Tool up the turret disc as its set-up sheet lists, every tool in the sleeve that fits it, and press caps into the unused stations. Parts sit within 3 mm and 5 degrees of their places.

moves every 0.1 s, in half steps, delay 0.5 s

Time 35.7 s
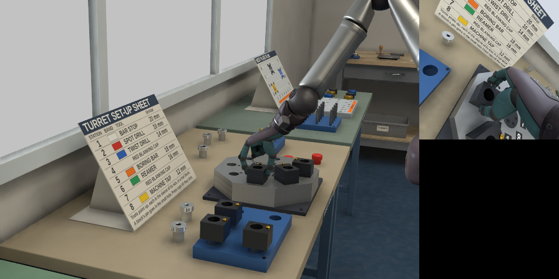C516 R539625605500600500406500535042t515518625i524574625m506574625r490543556l478542551e615501612

R499428489t500492500i500510500m500509500r500500504l501498505
R492410473i500505500r500499504l501499503e517426399
R478420439t500496500r500500504l500500504e503438398
R464444406i500501500m500501500r500497504l500499504
R452476379r500498504l501499504
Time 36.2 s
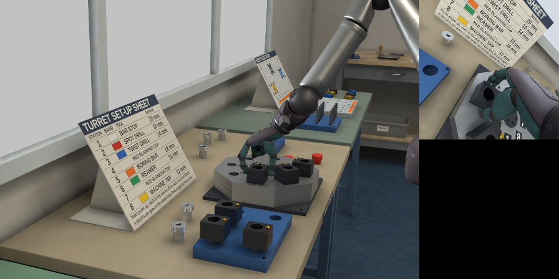C516 R539624605500600500406500535057t515510625i524582625m506582626r490542557l478541551e616501612

R449496366
R448506361l501500502
R449508359l500500501
R449510359
R450512362
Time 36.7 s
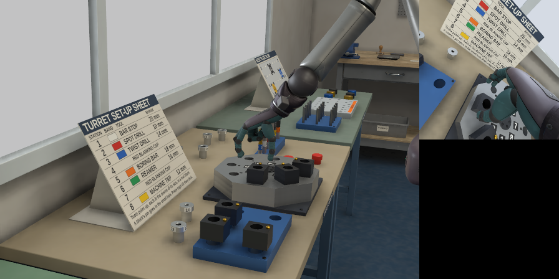C516 R535610595500600500406500535068t515505625i524588625m506588626r490541564l478539557e617489596

R454516371
R459520385
R471532420
R485538453
R496532483
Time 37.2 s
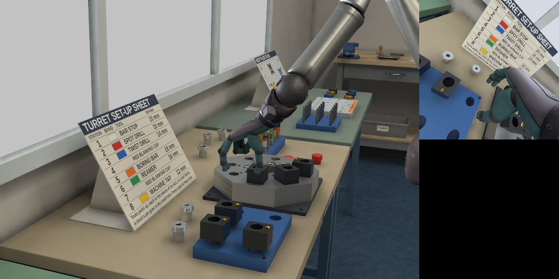C516 R524611568500600500406500535068t515505625i524588625m506588626r490540566l479539560e606492586

hold
hold
hold
hold
hold
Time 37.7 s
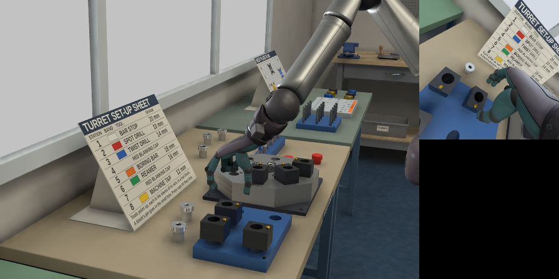C516 R517617549500600500406500535068t515505625i524588625m506588626r490540566l479539560e594500578

hold
R501498502
R501496502
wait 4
R502512499
R502526499
R502544499
R502550500e470536503
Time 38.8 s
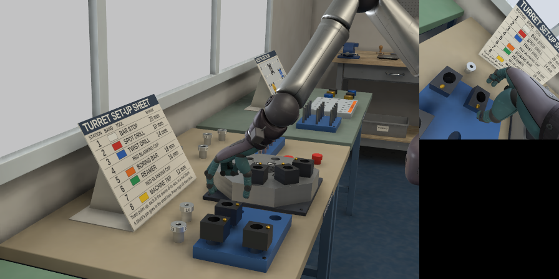C516 R517619549500600500406500535068t515505625i524588625m506588626r490540566l479539560e592502578

R504548501
R504538501t500504500i500495500m500495500
R504524501
R502512500i500495500m500495500
R502506500t500504500i500495500m500495500
Ri500495500m500495500
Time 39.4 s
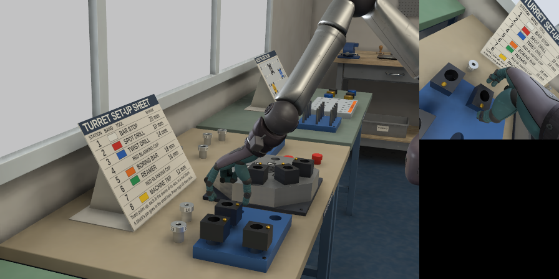C516 R517624549500600500406500535068t515505625i524588625m506588626r490540566l479539560e589505577

R502502500t500504500i500495500m500495500
Rt500504500i500501500m500500499
Rt500501500i500499500m500499500
Rt501513498i499493499m500492498r500500499l500500499
Rt502526495i499485498m500485497r500500497l501500497
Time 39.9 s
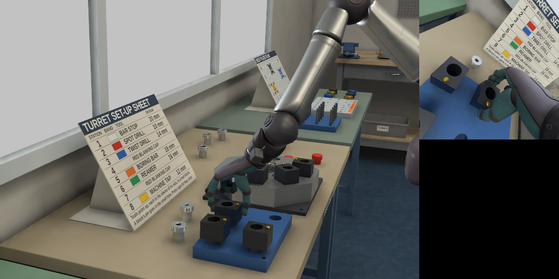C516 R517630549500600500406500535058t515509625i524582625m506582626r490540566l479539560e586509578

Rt503535491i498481496m500481494
R504488501m500482495r500500497l501501497
R504470501t503536491i498480497m499480495r500500497l501501497
R503444503
R501414504i499480496r500500497l500500498
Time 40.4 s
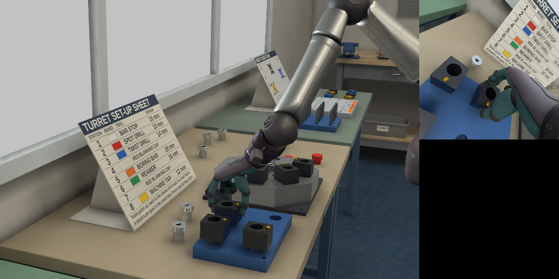C516 R517630549500600500406500535052t515513624i524580625m506580625r490540565l478539559e586509578

R504388517
R505384538t502537490i499481496r500501497l500500498
R507398570
R510424601
R511448622r500501499l500501499
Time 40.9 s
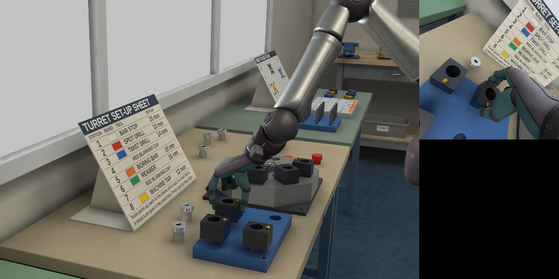C516 R517627549500600500406500535050t515513625i523578626m506578626r490540561l479540554e587507578

R511466635
R512476639
R512480641r499501499l500501499
R514482642
R514482642
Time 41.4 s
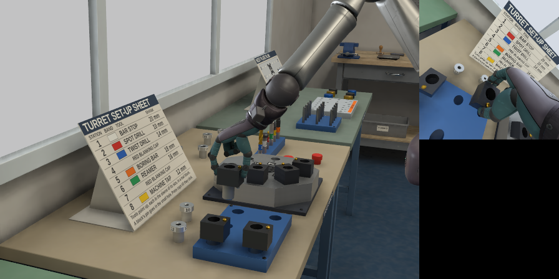C516 R518608560500600500406500535050t515513625i524578625m506578626r490541557l479540552e600495582

R514482642
R512482641
R512480641
R514482642
R514482642
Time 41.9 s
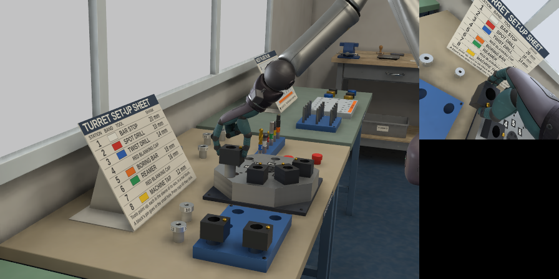C516 R520605588500600500406500535050t515513625i524578625m506578626r490542556l478542551e610493594

R512486641
R511502627
R511530606e515558564
R509550572
R504554540
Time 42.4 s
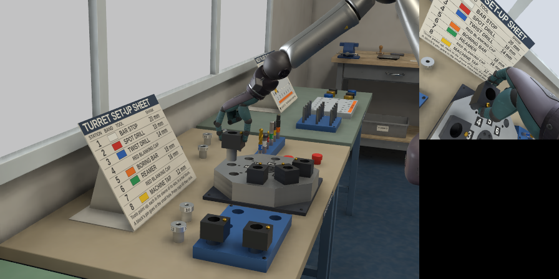C516 R522602616500600500406500535050t515513625i524578625m506578626r490542556l478542551e619496609

R502542517
hold
hold
R502496499
hold
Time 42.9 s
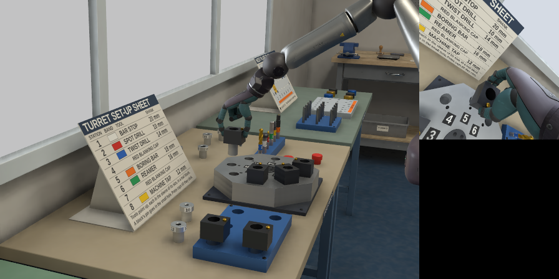C516 R523607639500600499406500535050t515513625i524578625m506578626r490542556l478542551e625507624

hold
hold
hold
R503492497
hold
hold
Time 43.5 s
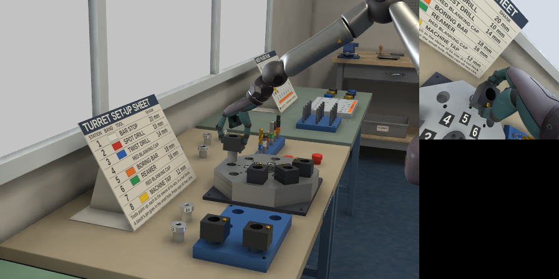C516 R523612640500600500406500535050t515513625i524578625m506578626r490542556l478542551e623510626

hold
R500494498
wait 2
R500496500
R500500500
R500504500
R500506500
R502510499
R502514499
R502522499
R500530498
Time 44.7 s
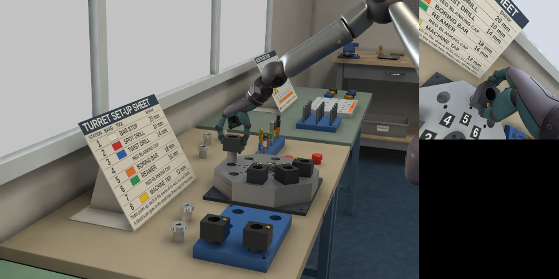C516 R523613640500600500406500535050t515513625i524578625m506578626r490542556l478542551e623510626

R500536498
R500536498
R500530498
R502520499
R502510499
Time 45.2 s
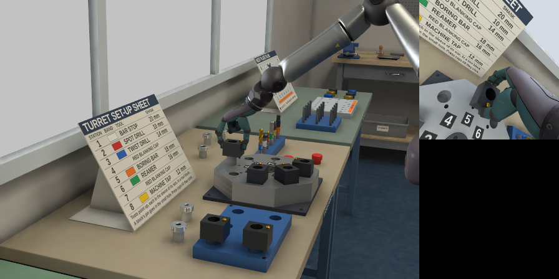C516 R523617640500600500406500535050t515513625i524578625m506578626r490542556l478542551e621512626

hold
hold
hold
R502502499t503529494i498486498m500486496r500501500
R502500499t501510499i499495499m500495499
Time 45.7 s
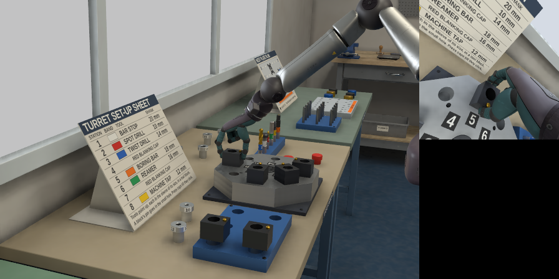C516 R523625640500600500406500535050t515513625i524578625m506578626r490542556l478542551e617514625

Rt500499500i500501500m500501500r500499500
R502496499t500497500i501503500m500503500r500499500
R502480499t500496500i501505500m500505500e507492498
R503458497i500504500r500499502l500499501
R503432480t501493500i500508500m500507500r500499506l501497503
R504418458t501496500i500505500l501498505
R508432419
R512458386r500500502l500500502
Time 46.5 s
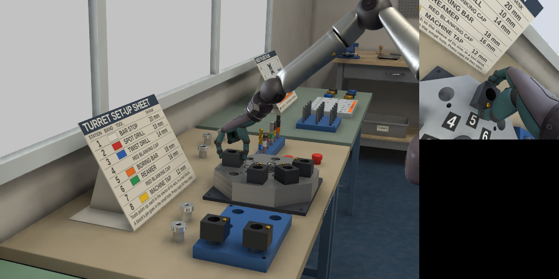C516 R523625640500600500406500535056t514510625i524580626m506581626r490542556l478542551e616515625

R513482359t500501500r500500502l500500502e458424386
R513492349r500500502
R514494347r500500502
R515494349r500500502l501500502
R515496349
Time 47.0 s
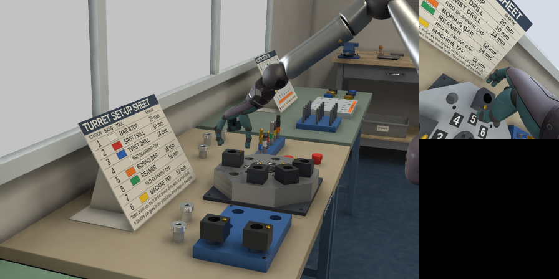C516 R523612633500600500406500535069t515505625i524588626m506588626r490541562l479539556e620507622

R515496349l500500502
R515496349l500500501
R515496349
R515496349
R515496349
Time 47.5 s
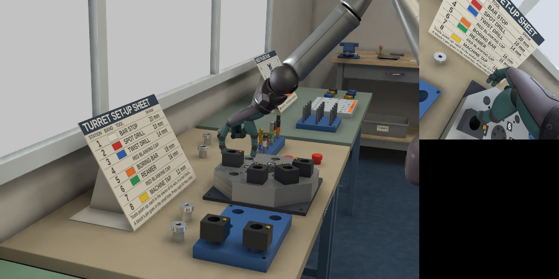C516 R525611603500600500406500535068t515505625i524588626m506588626r490540565l479539558e612494598

R515496349
R515496349
R515496349e467512450
R515496351
R515496349
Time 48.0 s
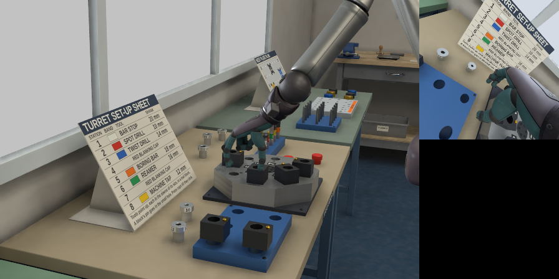C516 R528610572500600500406500535068t515505625i524588626m506588626r490540566l479539559e608490585

R514498353
R515514366
R512532387
R508548426
R506552460
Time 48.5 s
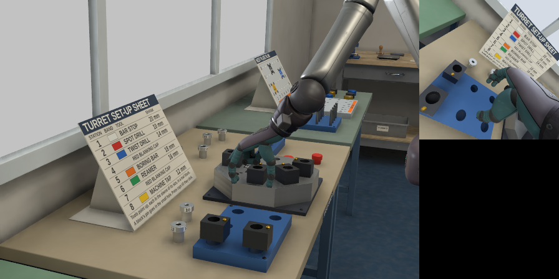C516 R530610542500600500406500535068t515505625i524588626m506588626r490540566l479539559e603491574

R503538486
hold
hold
hold
hold
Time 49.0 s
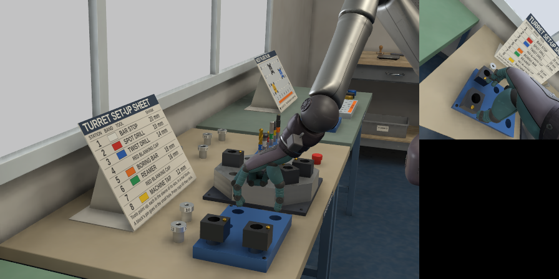C516 R532615519500600500406500535068t515505625i524588626m506588626r490540566l479539559e594498563

hold
hold
R503498503
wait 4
R504512501
R504526501
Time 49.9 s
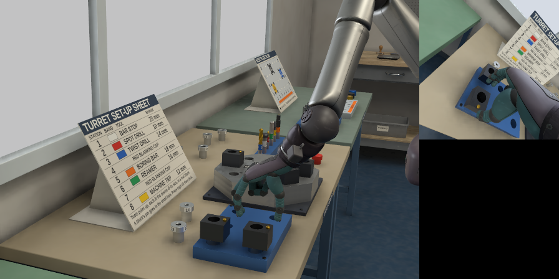C516 R532619518500600500406500535068t515505625i524588626m506588626r490540566l479539559e591501561

R504544501
R502552500
R502548500
R502538500t500504500i500495500m500495500
R502524500
Rt500504500i500495500m500495500
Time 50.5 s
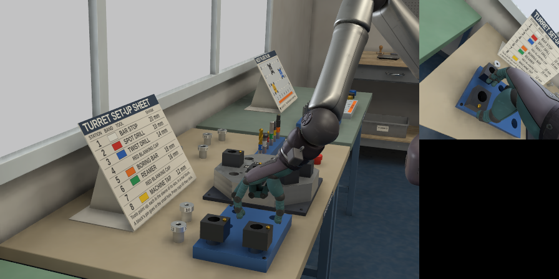C516 R532621518500600500406500535068t515505625i524588626m506588626r490540566l479539559e590502560

R502506500t500504500i500495500m500495500
Rt500504500i500495500m500495500
R504502501t500504500i500495500m500494500
R504500501t500504500i500501500m500500499
Rt500507500i499497500m500496499
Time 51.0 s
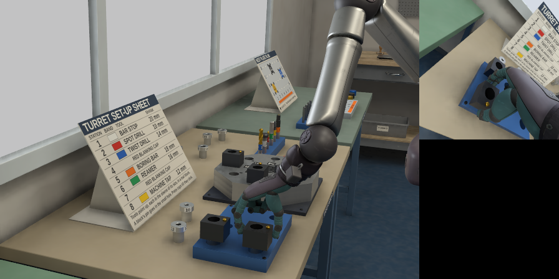C516 R532629518500600500406500535060t515508625i524584626m506584626r490540566l479539559e586507558

Rt501520497i499490499m500489497r500500498l500500498
Rt502532493i498482497m500482495r500500497l501500497
Rt502534491i498481496m500481494
R504488501t502535490i498479496m499479494r500500497l501501497
R504470501r500500497
R504442501l500500498
R501410502r500500497l500500498
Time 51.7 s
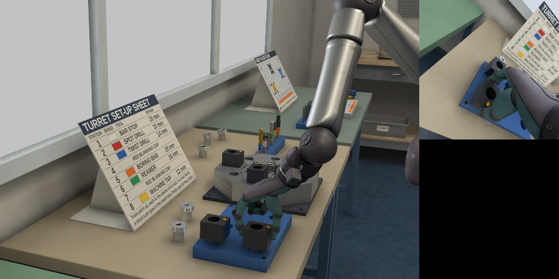C516 R532630518500600500406500535051t515514625i524580626m506580625r490540565l478539558e585508558

R503380511
R503372528500504500500t503537490i499481496m500481495r500501497l500501498
R503382554500508500500
R505404586500514500500
R507432613500518500500t502537490r500501499l500501499
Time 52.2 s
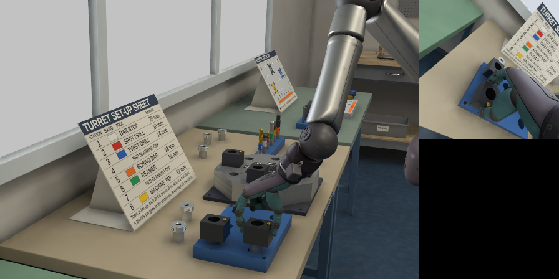C516 R532626518500600500406500535050t515514625i524579625m506579625r490540560l479540554e587506559

R508456634500522500500
R508474642500524500500
R509482647500524500500r499501499
R509486647500524500500
R508486648502524500500
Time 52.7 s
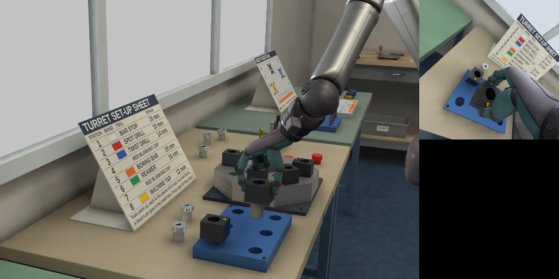C516 R532605527500600500408500539050t516513625i524578625m506578626r490541557l478541552e600493566

R508486648502524500500
R508486648502526500500
R508486648500526500500
R508486648500526500500
R508486648500524500500
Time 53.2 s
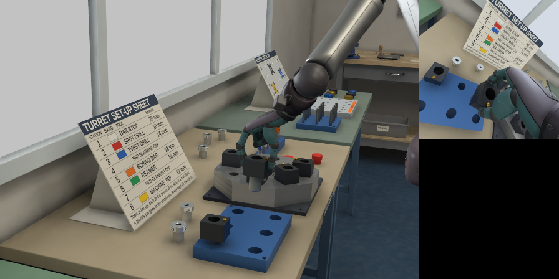C516 R533601555500600500416500554050t515513625i524578625m506578626r490542556l478542551e611486575

R508486648500524500500
R510486649500524500500
R510486649502524500500
R510486649501524502500
R508484648501524502500
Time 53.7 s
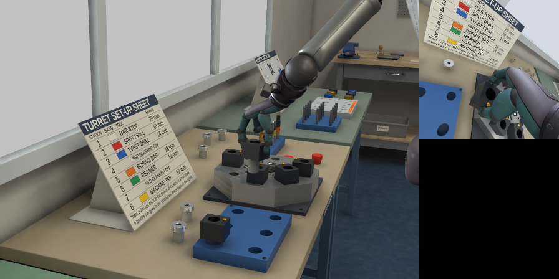C516 R534600585500600500426500568050t515513625i524578625m506578626r489542556l478542551e617485582

R509486647500526502500
R509486647500526500500
R509492647500524500500
R510504643502524500500
R508526626502520500500
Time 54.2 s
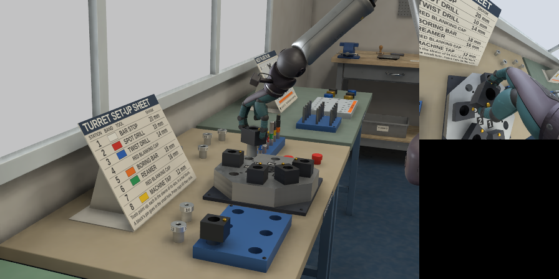C516 R536598615500600500438500579050t515513625i524578625m506578626r489542556l478542551e620486590

R506554598502516500500
R504568565500510500500e458548535
R504568534
R503548513
R502524500
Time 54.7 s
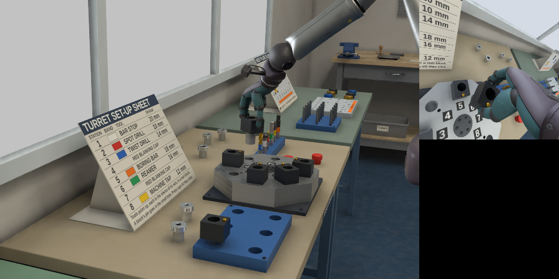C516 R537598644500600500453500588050t515513625i524578625m506578626r489542556l478542551e620491601

hold
hold
hold
hold
hold
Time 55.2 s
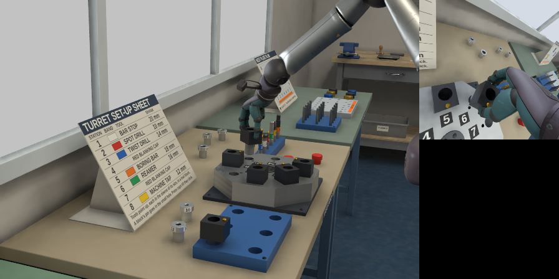C516 R537611656500600500458500591050t515513625i524578625m506578626r489542556l478542551e613499608

hold
hold
Rt504537490
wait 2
R502498499500504500500
R502502500
R502506500500504500500
R502506500
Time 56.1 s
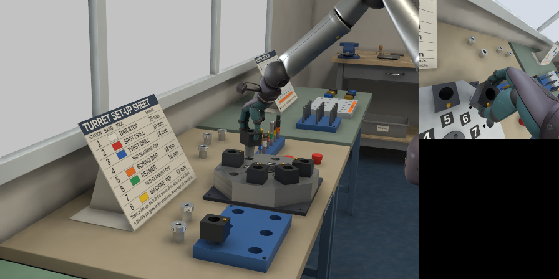C516 R537612655500600500458500591050t516513625i524578625m506578626r489542556l478542551e612500608

R502508500
R502514499
R500522498
R500532498
R500536498
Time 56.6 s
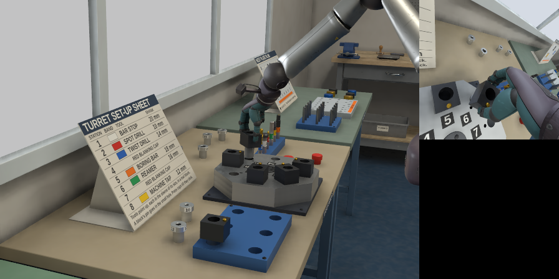C516 R537614655501600500460500591050t516513625i524578625m506578626r489542556l478542551e611500608

R500536498
R502530499
R502522499
hold
hold
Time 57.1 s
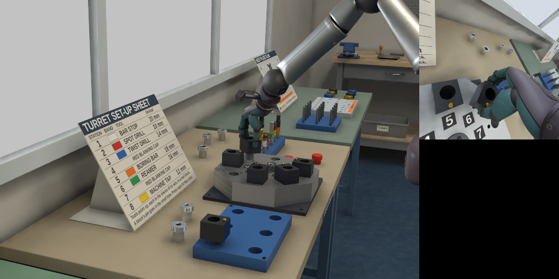C516 R537619655501600500460500592050t516513625i524578625m506578626r489542556l478542551e609503609

hold
hold
R502500499t501519497i499491499m500490498
Rt501500500i500499500m500499500
Rt500498500i500502500m500502500
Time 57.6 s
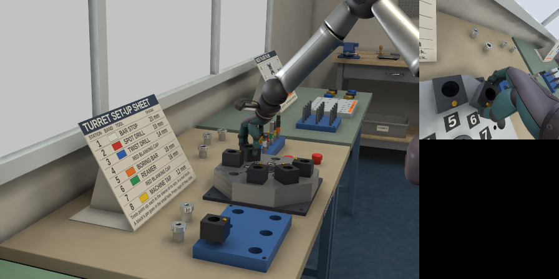C516 R537625655500600500460500592050t516513625i524578625m506578626r489542556l478542551e606506609

R502496499t500496500i500504500m500504500
R502480499t500491500i500510500m500510500r500499502l500499501
R500458498t500495500i500507500m500506500r500499504l500499504
R499428489500498500500t499496500i500505500m500505500l500499503
R497410472500496500500t499500500r500499506l501499505
R489416435500490500500l501499504
R482438401500482500500i499500500r500499505l501499504
R473466371500476500500r500500502
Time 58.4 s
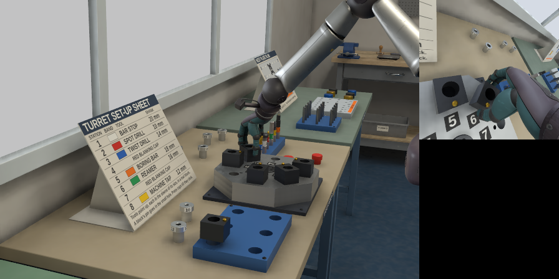C516 R537623655500600500460500592065t516506625i524586626m506586626r490542557l478541552e606506609

R472486359500474500500r500500502
R471496353500474500500e483480446
R471500353500474500500e480484448
R470500350500474500500e478488449
R472500351498474500500e479492453
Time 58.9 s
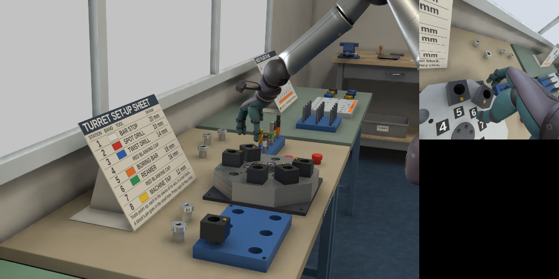C516 R535609645500600500454500589069t515505625i524589626m506588626r490540565l479539559e612498605

R469500352498472500500
R471500353498472500500
R471500353500472500500
R471500353500474500500
R471500353500474502500
